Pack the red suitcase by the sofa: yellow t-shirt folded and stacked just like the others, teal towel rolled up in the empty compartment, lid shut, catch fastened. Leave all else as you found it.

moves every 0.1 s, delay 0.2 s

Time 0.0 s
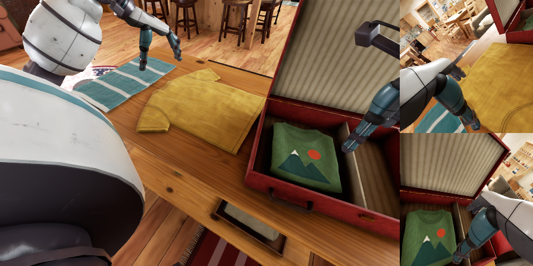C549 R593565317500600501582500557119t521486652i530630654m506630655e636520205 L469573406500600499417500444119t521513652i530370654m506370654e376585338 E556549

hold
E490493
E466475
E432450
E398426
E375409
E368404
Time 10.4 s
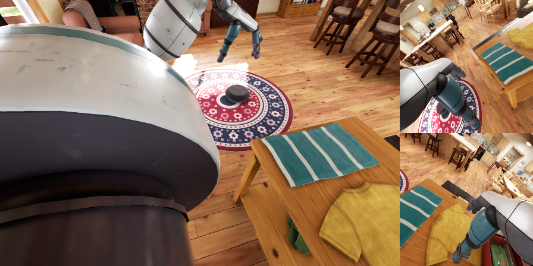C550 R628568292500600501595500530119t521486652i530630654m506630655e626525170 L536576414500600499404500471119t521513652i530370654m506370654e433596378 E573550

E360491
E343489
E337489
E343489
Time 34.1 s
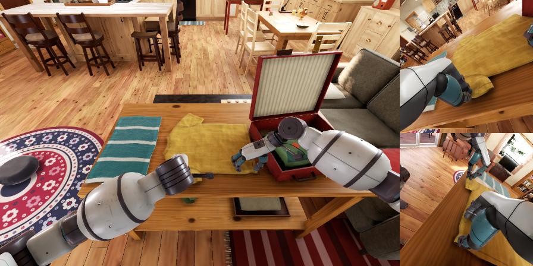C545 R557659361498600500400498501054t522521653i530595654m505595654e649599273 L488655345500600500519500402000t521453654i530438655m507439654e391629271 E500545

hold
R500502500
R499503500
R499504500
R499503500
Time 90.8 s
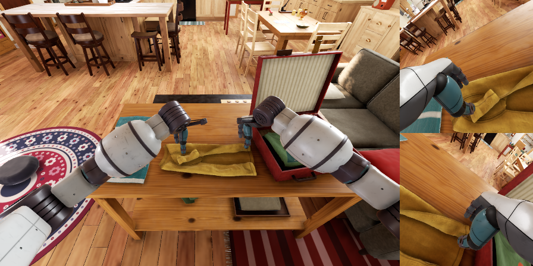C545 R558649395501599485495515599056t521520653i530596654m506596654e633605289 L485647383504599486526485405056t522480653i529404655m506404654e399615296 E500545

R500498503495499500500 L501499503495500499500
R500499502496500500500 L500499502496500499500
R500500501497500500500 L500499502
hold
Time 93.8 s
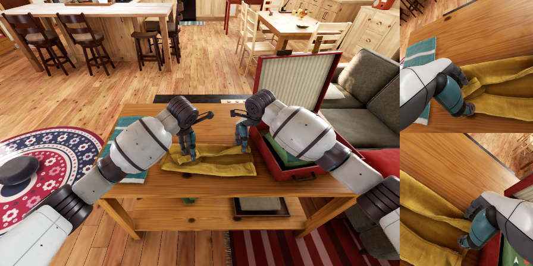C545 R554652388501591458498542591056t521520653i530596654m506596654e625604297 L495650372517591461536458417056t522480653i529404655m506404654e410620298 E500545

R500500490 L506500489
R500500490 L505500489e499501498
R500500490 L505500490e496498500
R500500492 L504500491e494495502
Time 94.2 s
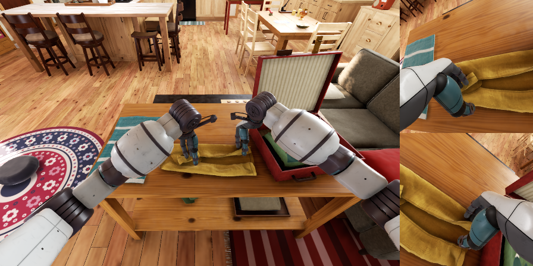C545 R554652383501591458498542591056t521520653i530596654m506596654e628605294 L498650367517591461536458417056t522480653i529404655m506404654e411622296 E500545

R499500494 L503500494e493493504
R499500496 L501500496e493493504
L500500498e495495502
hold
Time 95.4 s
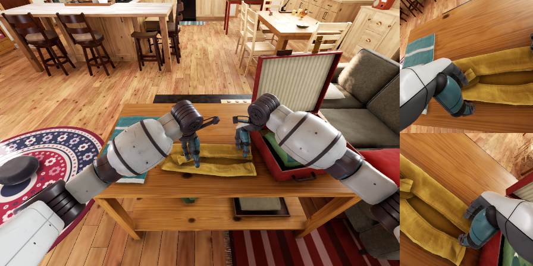C545 R554650380505593463487537592046t522525653i530593654m506591654e631604291 L499648364516591462536458416056t522480653i529404655m506404654e405615301 E500545

R500492501508484502500t500505499i500497500m500498500 L495492507
R501494502507484502500t500501500i500499500m500499500 L494495507
R501496502506483503500t500502500i500499500m500499500 L494498508501501501500
R502498503505482504500t500507499i500496499m500497499 L492500510
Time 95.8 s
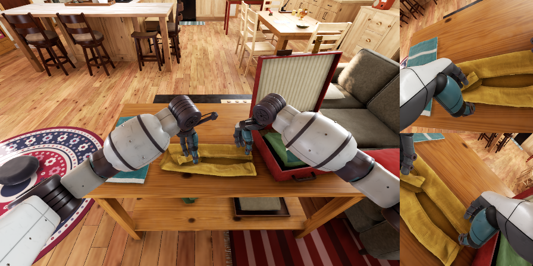C545 R554647381510596475466527590040t522528653i530590654m506589654e636602288 L497644366516591462535459416056t522480653i529404655m506404654e404612302 E500545

R502499503504482504500t500499500i500499500m500501500 L491500512501501500500
R502498504504483504500m500501500 L489501513501501500500
R502498503504483504500e508494496 L488501513
R502499503504483504500 L488501513501501501500
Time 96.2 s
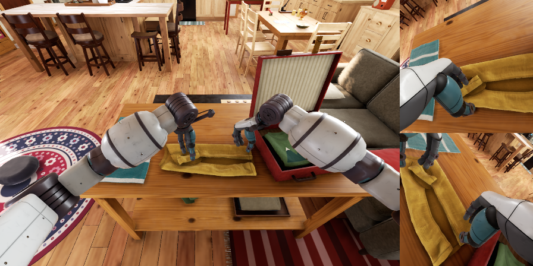C545 R555646383510598483444520580039t522529653i530588654m506589654e639601286 L493644371515592463534460415056t522480653i529404655m506404654e402611302 E500545

R502499503504483504500 L489501513
R502499504504482504500 L490502512501501500500
R502499504504482504500 L492502510501501500500
R502499503504483504500 L493502508
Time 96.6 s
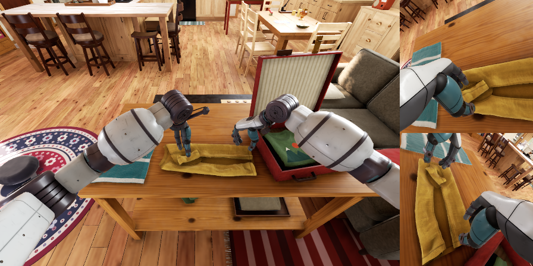C545 R555645384508599491425512565041t522527653i530589654m506589654e641599285 L489645376514592464533461414056t522480653i529404655m506404654e400609303 E500545

R502500502503483504500 L496502506501501500500
R502501502502482504500 L498503503
R502503503501482503500 L499505502
R501504503501482503500 L499507502
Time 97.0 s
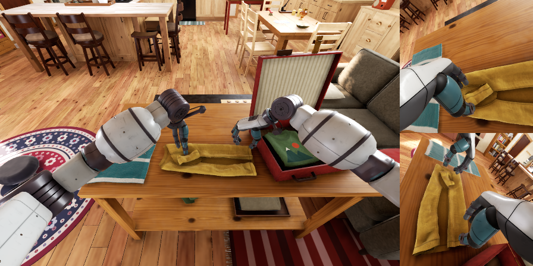C545 R556645386504600498411505545041t522527653i530589654m506589654e641599285 L487646378513593465532462413056t522480653i529404655m506404654e400609303 E500545

R501505503501482503500 L500509501500501500500
R501505502500482503500 L500510501
R501506502500484502500 L500510500
R500505502500486501500 L500509500
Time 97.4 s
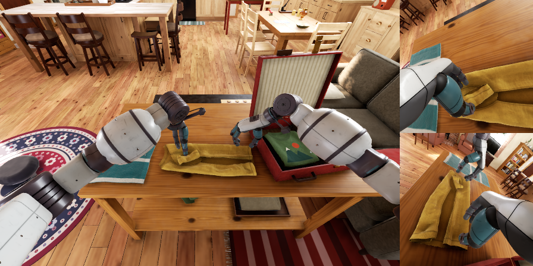C545 R556647386500600500402500521041t522527653i530589654m506589654e638600288 L487649379513593464531462413056t522480653i529404655m506404654e400610302 E500545

R500505501500490501500 L500507500
R501503501500493501500 L500505500500501500500
hold
hold
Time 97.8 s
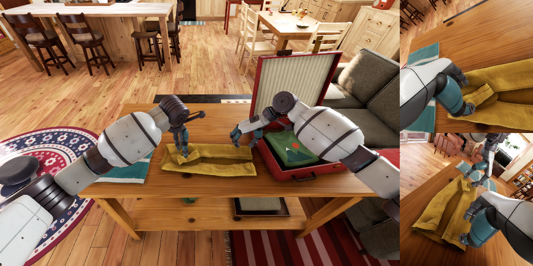C545 R556649387498600500400498505041t522527653i530589654m506589654e635600291 L487652379513593464531462413056t522480653i529404655m506404654e400611301 E500545

hold
L501500498
L502501497
L503501494
L503501492
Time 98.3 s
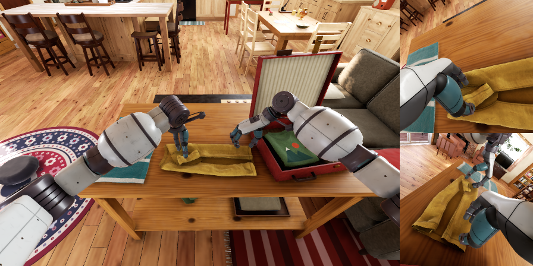C545 R557649387498600500400498505041t522527653i530589654m506589654e634600291 L487652378513593464530462413056t522480653i529404655m506404654e400611301 E500545

L503501490e497500498
L504501490
L505500490
L505501489
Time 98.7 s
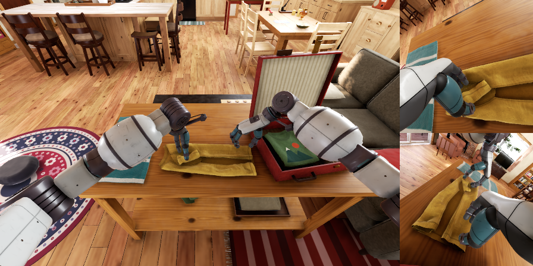C545 R556649387498600500400498505041t522527653i530589654m506589654e634600291 L488653375513593464530462413056t522480653i529404655m506404654e399611300 E500545

L504501489
L504501489
L505500489
L505500488
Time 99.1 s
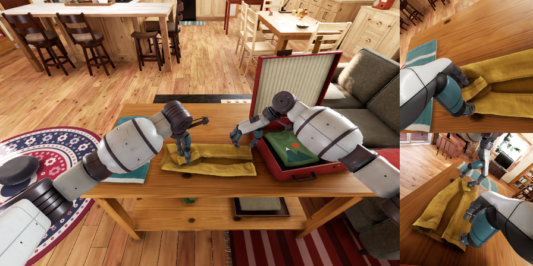C545 R557649387498600500400498505041t522527653i530589654m506589654e634600291 L490653371513593465530462412056t522480653i529404655m506404654e399613299 E500545

L506500488500500500500
L505500489
L505500489
L505499490
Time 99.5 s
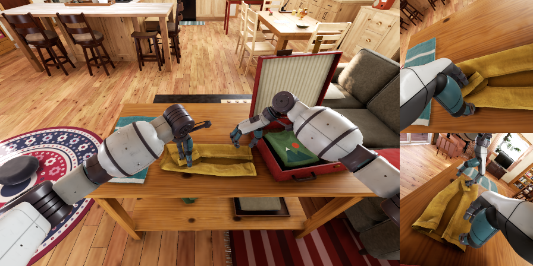C545 R557649387498600500400498505041t522527653i530589654m506589654e634600291 L492653366513593465531463413056t522480653i529404655m506404654e399614297 E500545

L504500490
L504499492
L503500494
L502499496
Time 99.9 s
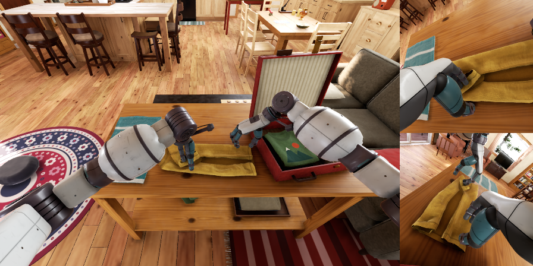C545 R557649387498600500400498505041t522527653i530589654m506589654e634600291 L494653362513593465531463413056t522480653i529404655m506404654e399615296 E500545

hold
hold
hold
hold
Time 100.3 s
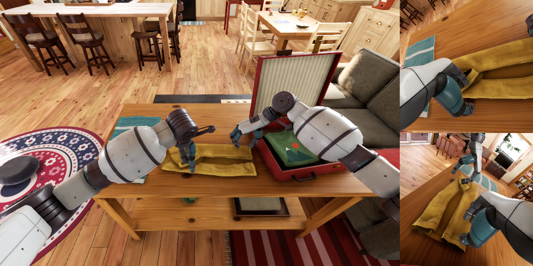C545 R557649387498600500400498505041t522527653i530589654m506589654e634600291 L495652361513593465531462413056t522480653i529404655m506404654e400616296 E500545

L501500498
L502500496
L503500493501501500500
L504499491
L505499489501502501500e498499500
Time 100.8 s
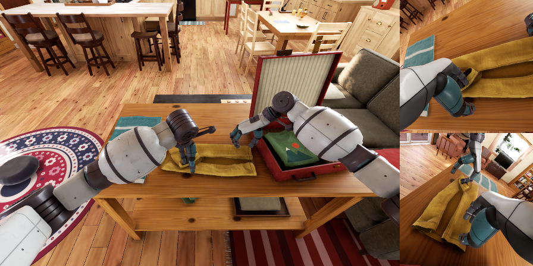C545 R557649387498600500400498505041t522527653i530589654m506589654e634600291 L495652360513593465530463412056t522480653i529404655m506404654e400616296 E500545

L505499489
L505499489500502500500
L505499488500502500500
L505499487501502500500
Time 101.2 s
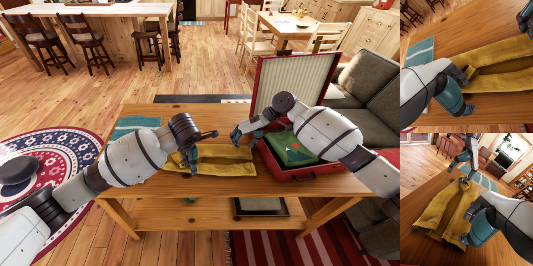C545 R557649387498600500400498505041t522527653i530589654m506589654e634600291 L497652356511593466529464411056t522480653i529404655m506404654e399616296 E500545

L505499487501502500500
L505499488500503500500
L505499489500503500500
L506499488501503500500
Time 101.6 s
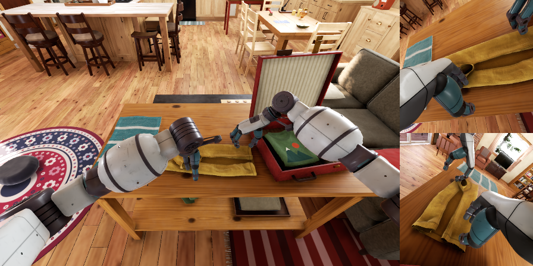C545 R557649387498600500400498505041t522527653i530589654m506589654e634600291 L499651350510594466526465410056t522480653i529404655m506404654e399617294 E500545

L506499488501504501500
L506497489502506501500
L506494490502507501500
L505492492503508500500
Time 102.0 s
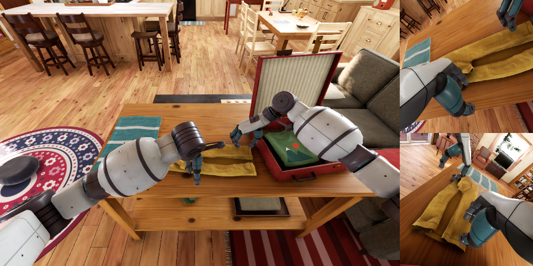C545 R557649387498600500400498505041t522527653i530589654m506589654e635600291 L501651346508594467522466408056t522480653i529404655m506404654e399618294 E500545

L505490494503509500500
L504490495503508500500
L504491496502506500500
L503493498501504500500e498494504
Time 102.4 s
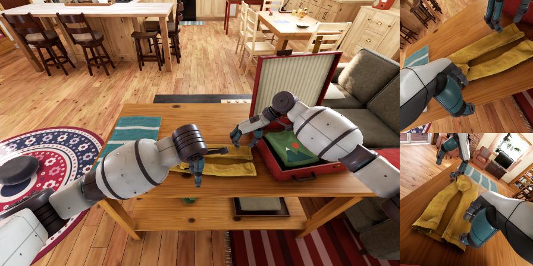C545 R557649387498600500400498505041t522527653i530589654m506589654e635600291 L503648343504596471511470405056t522480653i529404655m506404654e398617294 E500545

L502496499501503500500
hold
L500500499
hold
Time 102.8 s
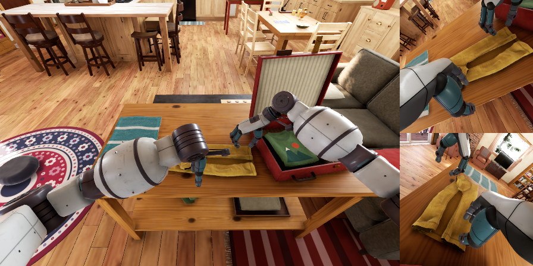C545 R557649387498600500400498505041t522527653i530589654m506589654e634600291 L504646342502596473506473404056t522480653i529404655m506404654e398615296 E500545

hold
hold
L503500501500503500500t500496500i500503500m500503500
L506499501501507500500t500495500i500505500m500505500
L511498502502511500500t500495500
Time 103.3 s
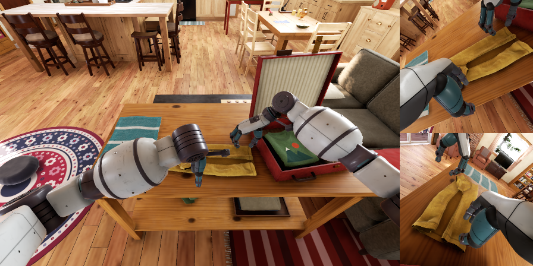C545 R557649387498600500400498505041t522527653i530589654m506589654e634600291 L504645343502596473505473404055t522480653i529404655m506404654e398615296 E500545

L514498502502513499500t500496500i500505500m500505500
L517498503502516499500t499500500i500501500m500501500
L519499503502517499500t500493499i500505499m500502499
L520499504503518498500t500499500i500501500m500501500
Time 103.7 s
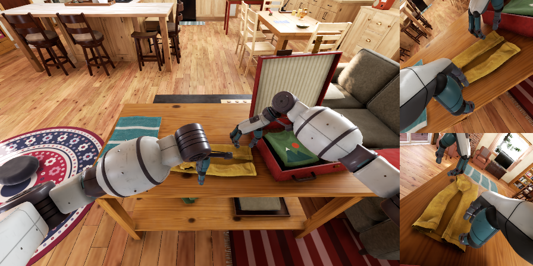C545 R557649387498600500400498505041t522527653i530589654m506589654e634600291 L509645343497597475488475404045t522475653i529410655m506410654e399613298 E500545

R500501501 L520499504503518498500t500498500i500502500
L519499504503519498500t500493499i500505500m500503500e503492509
L520499504503519498500t500501500i501500500m500500501
L520499505503518498500t500501500
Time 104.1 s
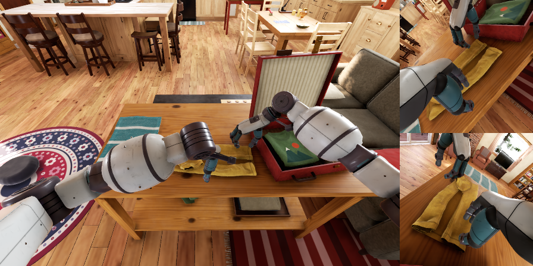C545 R557649387498600500400498505041t522527653i530589654m506589654e634600291 L516644345494598479466479408041t521472653i529412654m506411654e401612301 E500545

L520499505502518498500i500497500m500499500
L520500505502518499500
R500501500 L519500505503519499500
L520500505503519498500
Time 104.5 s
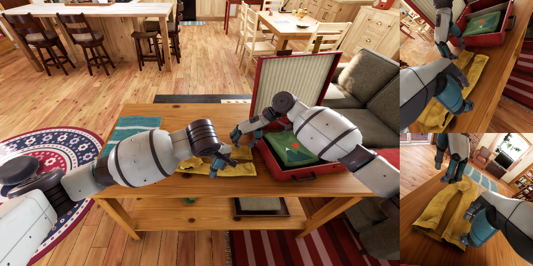C545 R556649387498600500400498505041t522527653i530589654m506589654e634600291 L524644347491598485444482419040t521472653i530412654m506411655e403609305 E500545

L520500505502518497500
R500501500 L520500506502518497500
L519500507502518496500
L520501507502518495500e507494508
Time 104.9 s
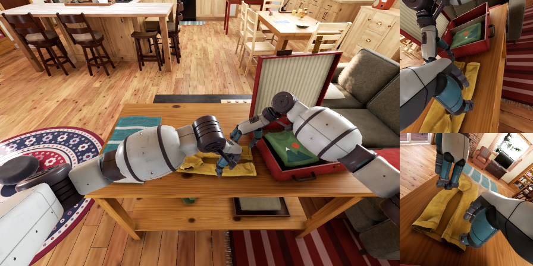C545 R556649387498600500400498505041t522527653i530589654m506589654e634600291 L533644350490599492422487438040t521472653i530412654m506412654e408607309 E500545

R500501500 L520503507502518495500
R500502500 L520503508502518496500
R501503500 L519504508501518496500
R501503500 L520505508501518496500
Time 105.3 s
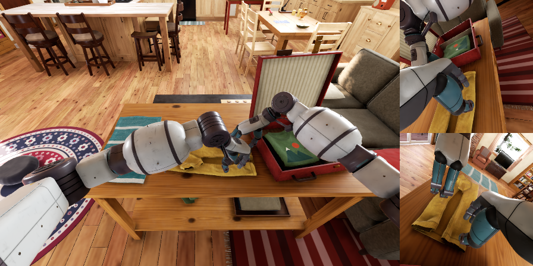C545 R557650387498600500400498505041t522527653i530589654m506589654e634601291 L541645353494600497409493460041t521472653i530412654m506412654e412604312 E500545

R501503500 L520507509501518496500
R500504500 L521508509502518496500
R500505500 L521510509501518496500
R500506500 L519515508500515497500
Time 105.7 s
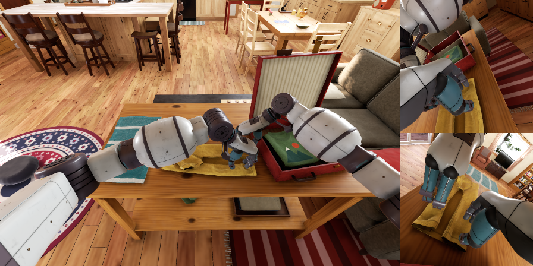C545 R557651387498600500400498505041t522527653i530589654m506589654e634601291 L549647356498600500401498484041t521472653i530412654m506412654e418604316 E500545

R501506500 L515517507500512498500
R501506499 L511516505500508499500
R501504499 L507510503501506499500
R500502500 L504505501
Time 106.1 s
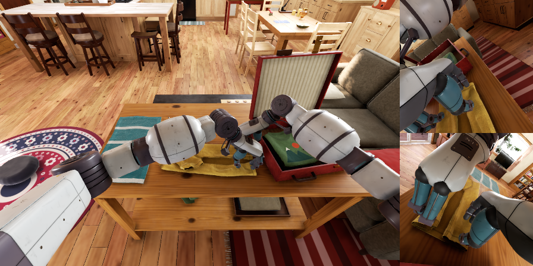C545 R557653387498600500400498505041t522527653i530589654m506589654e634602291 L555653359501600500400501501041t521472653i530412654m506412654e424604317 E500545

hold
L500500500
hold
hold
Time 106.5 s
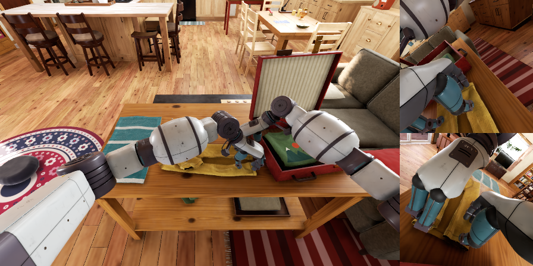C545 R557654387498600500400498505041t522527653i530589654m506589654e633602291 L557655360502600500400502505041t521472653i530412654m506412654e427605317 E500545

R500502499e502497500 L500501500
R500503499 L499503500
R500505499 L499506500
R500507499 L499508500
R500509498 L500509500
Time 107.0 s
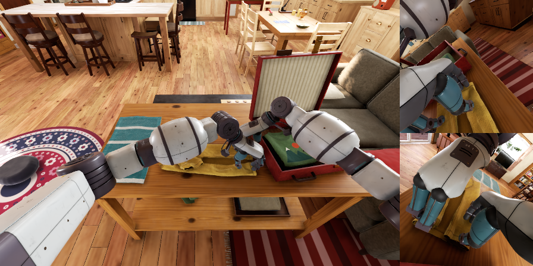C545 R557655387498600500400498505041t522527653i530589654m506589654e634602291 L556656360502600500400502504041t521472653i530412654m506412654e427606317 E500545

R500509498 L500509500
R500508498 L499509499
R499507499 L499508499
R499505499 L499506500
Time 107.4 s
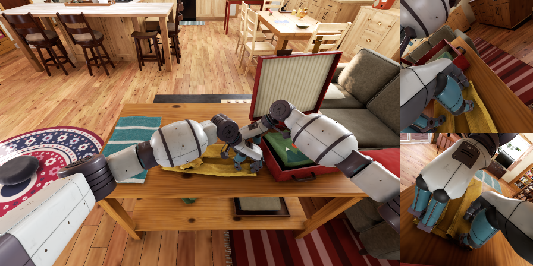C545 R557659386498600499400498505041t522527653i530589654m506589654e633603290 L556659360502600500400502504041t521472653i530412654m506412654e427607316 E500545

R499504499 L500504500
hold
R500503500500500500500
Rt500501500
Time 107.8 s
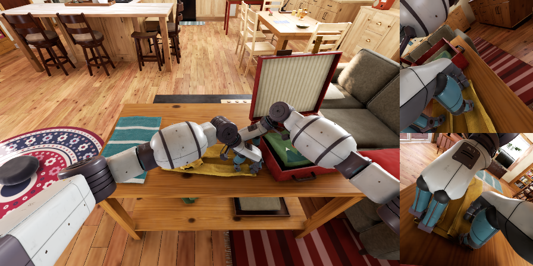C545 R557660386498600500400498505041t521527653i530589654m506589654e633604290 L556661360502600501400502504040t521472653i530412654m506412654e427608316 E500545

Lt500501501
Li501499501
Rt500503500i500498500m500497500 L499502500t500497500i500502500m500503500
R499502500t500505500i500496500m500496500 L498503500t500495500i500504500m500504500
R498502500m500496500 L497503501t500495500i500506500m500505500
R497502500t501505500i500496500m500496500 L497502501t501495500m500505500
R497502500t501504500i500496500m500496500 Lt500495500i500505500m500505500e497497501
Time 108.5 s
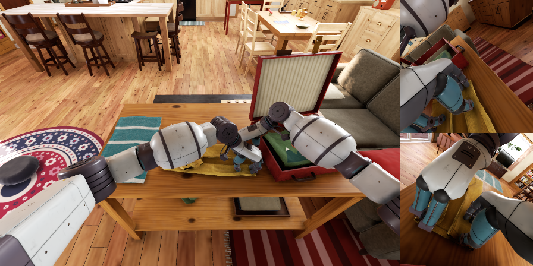C545 R557660386499600500400499505037t521529653i530586654m506586654e633604290 L556661360502600501400502504036t521470653i530414654m506414654e427608316 E500545

R497502500t500504500i500496500m500496500 L498503500t500495500i500506500m500505500
R497502501t500504500i500496500m500496500 L497503500t500495500i500506500m500505500
R497502501t500504500i500496500m500495500 L497503500t500495500i500506500m500505500
R497502500t500504500i500496500 L497503501t500494500i500506500m500505500
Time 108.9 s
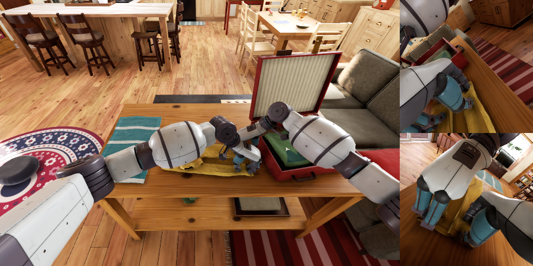C545 R556660386499600500400499505028t521533653i530582654m506582654e633604290 L555661360502600501400502504025t521465654i530420655m506420654e426607316 E500545

R497502500t500505500i500496500m500495500 L497503501t501494500i500506500m500505500
R497503500t500505500i500496500m500495500 L497503500t500494499i500507499m500505500
R497502501t500505500i500496500m500495500 L497503500t500493499i500507499m500505500
R497502501t500505500i500496500m500495500 L497503500i500507499m500505500
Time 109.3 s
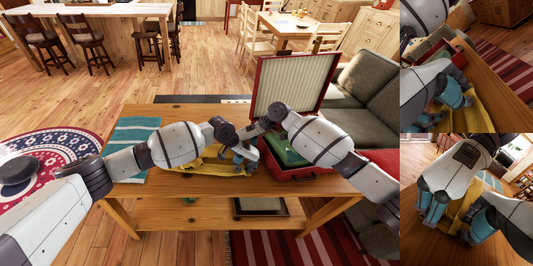C545 R555660386498600500400499505019t521537653i530577654m506577654e632604290 L554661360502600501400502504014t521460654i530426655m506426654e425607316 E500545

R497502501t500506500i500495500m500495500 L496503501i500506500m500505500
R497502500t500506500i500495500m500495500 Lt500495500i500506500m500505500
R496503500t500506500i500495500m500495500 L496503500t500494500i500501500m500506500
Rt500507500i500494500m500495500 Li500501499m500506500
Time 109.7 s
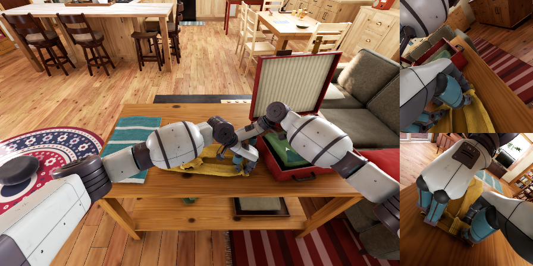C545 R554660387498600500400498505010t521541654i530573655m506571655e632604291 L553661360502600501400502504006t521457653i530431656m506431655e424607316 E500545

Rt500508499i500494500m500494500 Lt501498499m500507499
Rt500503499i500493500m500494500 Lt502485495i499514496m500506497
Ri500492499m500493499 Lt503472489i499522492m501509494
Rt501513496i500493497m500496497 Lt505461483i498528488m501512492
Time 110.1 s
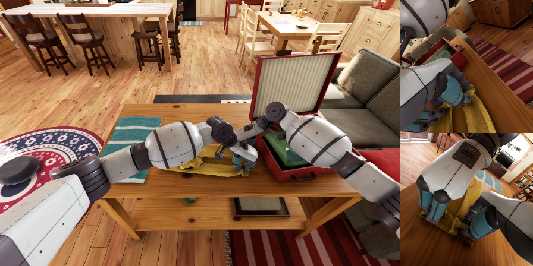C545 R553660387498600500400498505003t521544655i530568656m506567656e632604291 L552661360502600501400502504003t521456654i530431655m505435656e423607315 E500545

Rt503528491i499486493m501493495
Rt504540484i498479489m501489493
Rt505542482i498476488m501486493
hold
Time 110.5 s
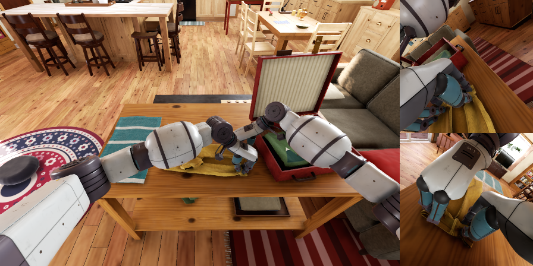C545 R553660386498600500400498505001t521545654i530567655m506566655e632604291 L552661360502600501400502504000t521454654i532434655m505437654e423607315 E500545

hold
hold
R499499501500500499500 L499500500
R498494501 L498495500
R496488501500500498500 L496489501
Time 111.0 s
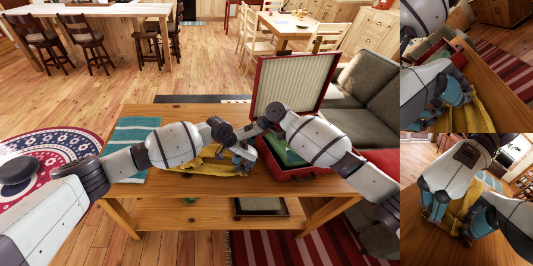C545 R553660386498600500400498505000t521546654i531567655m505566656e632604291 L552661360502600501400502504000t521454654i532434655m504437654e423607315 E500545

R494483501500500497500 L494484500499500499500m502510495
R491479501500500497500 L491479500499500498500
R489479500499500497500 L489478500
R487479501499500497500 L487479501500500498500
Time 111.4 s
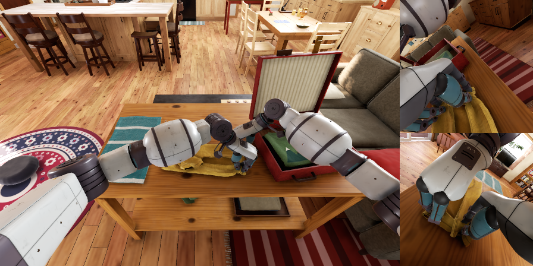C545 R551655386502600500400502505000t521546654i531567655m505566656e631602293 L550656360503600500400503504000t521454654i532434655m505438653e420605315 E500545

R485479501500500497500 L486480500500500497500
R484481501500500497500 L484481500500500497500
R482481501500500497500 L482482501500500498500
R480484501499500497500 L481483501499500498500
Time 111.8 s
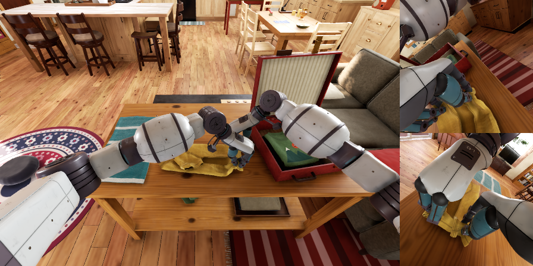C545 R546646387506600500400506505000t521546654i531567655m505566656e629599297 L545647360506600500400506504000t521454654i532434655m505437654e414603314 E500545

R480485501500500497500e490492515 L480485501499500497500
R479487502500499497500 L479487501499500497500
R478487501500499497500 L478489501499500497500e478495493
R476489501499500497500 L477489501500500497500
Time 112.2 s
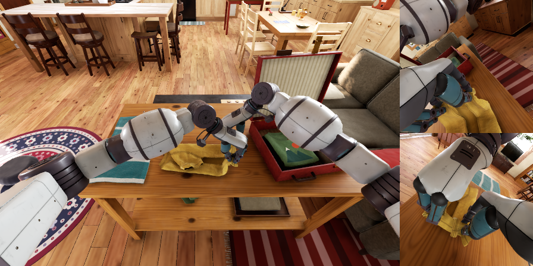C545 R539640387510599499401510505000t521546654i531567655m505566656e626597302 L538641360510600500401510504000t521454654i532434655m505437654e407601312 E500545

R477490501500500497500 L476490501500500497500
R477490502500500497500 L476490501500500497500
R476492501500500497500 L476491501499500497500
R475493502500500497500 L476493501499500497500
